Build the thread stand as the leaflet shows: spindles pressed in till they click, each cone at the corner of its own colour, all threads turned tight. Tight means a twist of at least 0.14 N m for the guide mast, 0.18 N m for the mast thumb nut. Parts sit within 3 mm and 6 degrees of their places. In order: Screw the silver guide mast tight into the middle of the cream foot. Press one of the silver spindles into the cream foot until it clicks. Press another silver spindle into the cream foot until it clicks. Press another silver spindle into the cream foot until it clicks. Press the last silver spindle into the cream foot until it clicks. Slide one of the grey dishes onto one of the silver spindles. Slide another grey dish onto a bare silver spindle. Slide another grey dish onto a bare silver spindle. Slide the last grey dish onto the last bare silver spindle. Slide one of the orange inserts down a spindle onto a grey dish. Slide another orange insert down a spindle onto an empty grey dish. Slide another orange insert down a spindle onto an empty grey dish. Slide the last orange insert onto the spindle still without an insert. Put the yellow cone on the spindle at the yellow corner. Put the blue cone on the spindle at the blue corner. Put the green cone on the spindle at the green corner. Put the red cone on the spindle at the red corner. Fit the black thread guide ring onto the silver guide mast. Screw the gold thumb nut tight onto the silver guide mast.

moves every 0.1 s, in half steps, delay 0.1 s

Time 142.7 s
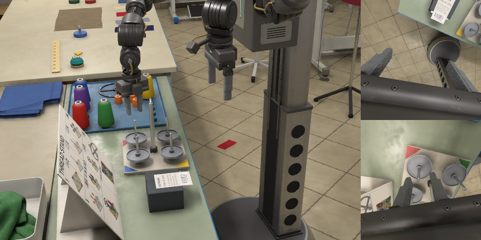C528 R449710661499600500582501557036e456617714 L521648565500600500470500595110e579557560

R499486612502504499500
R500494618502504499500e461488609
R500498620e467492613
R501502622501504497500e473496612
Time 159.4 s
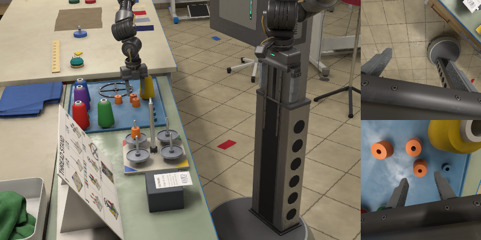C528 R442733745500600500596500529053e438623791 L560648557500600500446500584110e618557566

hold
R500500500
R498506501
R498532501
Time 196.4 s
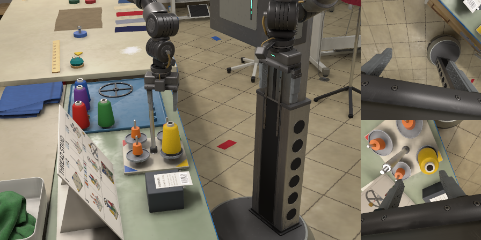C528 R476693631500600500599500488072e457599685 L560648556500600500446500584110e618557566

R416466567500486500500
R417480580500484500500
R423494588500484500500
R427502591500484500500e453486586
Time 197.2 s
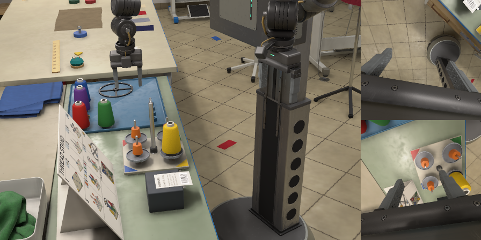C528 R444686663500600500599500511072e437590718 L560648556500600500446500584110e618557566

R434522599500482500500e476504589
R438522597500482500500e483500582
R437522595501482502500
R437522595501482502500
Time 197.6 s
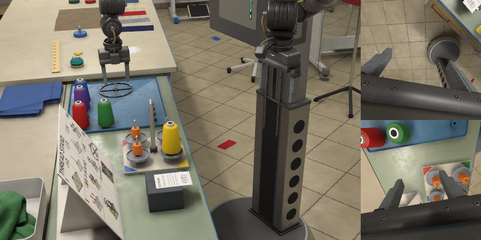C528 R431690683500600500597500524072e431591737 L560648556500600500446500584110e618557566

R437522595500482500500
R435522596500482500500e495528583
R433524595500482500500
R433524595500482500500e502530574
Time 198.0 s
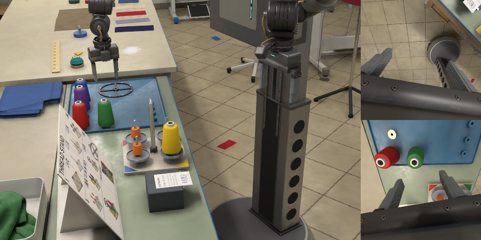C528 R417695703500600500593500536072e430594755 L560648556500600500446500584110e618557566

R434524594501484502500e505532570
R436524594501484502500
R434524594501484502500e507528551
R434524594500484500500e508528542
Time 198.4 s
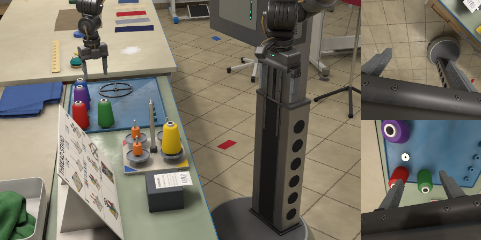C528 R404700723500600500588500547072e430600769 L560648556500600500446500584110e618557566

R434526594500484500500
R434528593501484502500e503530527
R439528584501486502500
R445532579501490502500
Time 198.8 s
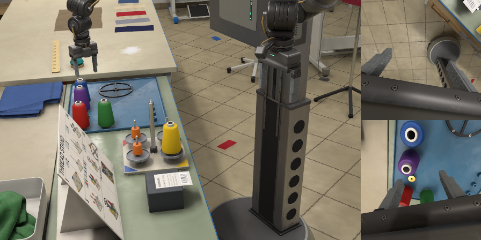C528 R390705742500600500582500557072e432606776 L560648556500600500446500584110e618557567

R458530558501492502500e498534496
R473524538501494502500e498532496
R488514518
R496506506
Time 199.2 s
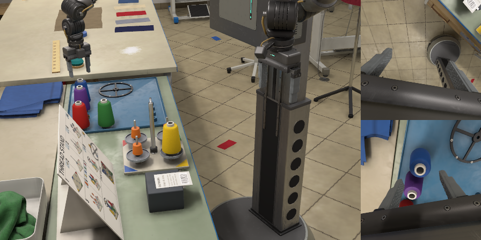C528 R381711755500600500578500563072e432613776 L560648556500600500446500584110e618557566

R499500498
R499500498500500500500
hold
R500500500
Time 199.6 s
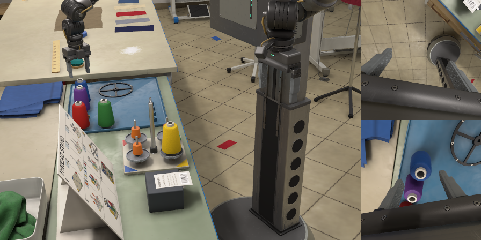C528 R380712756500600500578500563072e432614776 L560648556500600500446500584110e617557566

R500504500
R500524500
R500546500
R500558500
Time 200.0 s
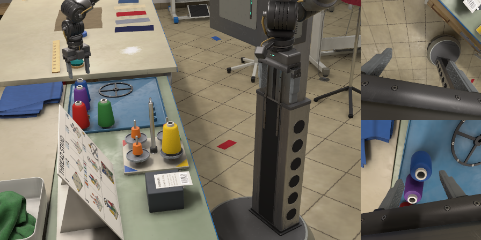C528 R380714756500600500578500563072e432615775 L560648556500600500446500584110e617557566

R499558498
R500548500
R500534500
R500520500
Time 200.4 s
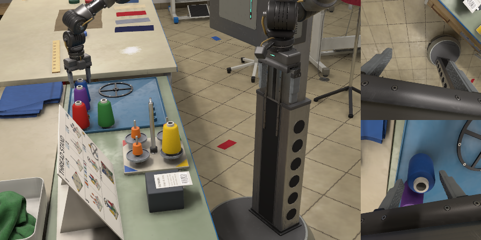C528 R380725755500600500578500563072e432623770 L560648556500600500446500584110e618557566

R500510500
R500504500
hold
R500500500500500500460
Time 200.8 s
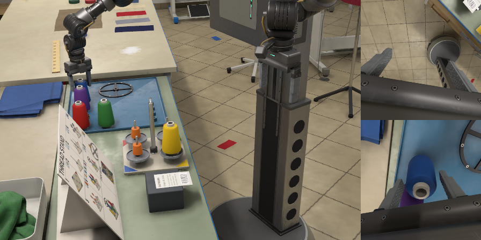C528 R380728755500600500578500563072e432625769 L560648556500600500446500584110e617557566

R500500500500500500460
R501500502500500500460
R500500500500500500460
R500496500500500500490
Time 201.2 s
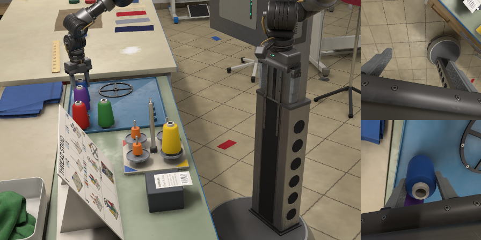C528 R380728755500600500578500563056e432625769 L560648556500600500446500584110e617557566

R504478500500500500490
R512456501500500500490
R536438502
R562432501
